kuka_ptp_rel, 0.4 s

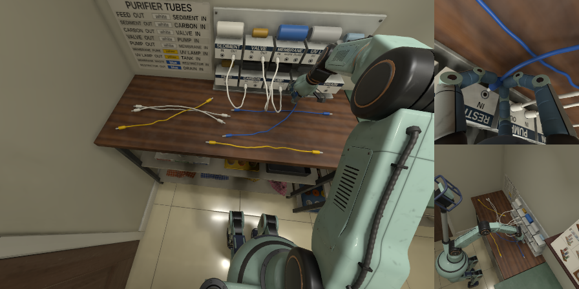R joints 11 34 74 12 44 -119, 644 -102 44, 32 5 -95, -18 98 -1, 8, tips 0 -25 131, 4 -1 132, -6 -1 132. Torso joints 173. Base. Head 6 60. Camera 45 217 565, 49 5 -87, 10 -100 0

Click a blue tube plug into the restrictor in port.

PTP_REL {A1 0.02, A2 0.36, A3 -1.64, A4 0.03, A5 0.79, A6 0.19}
GRIP(14.9)
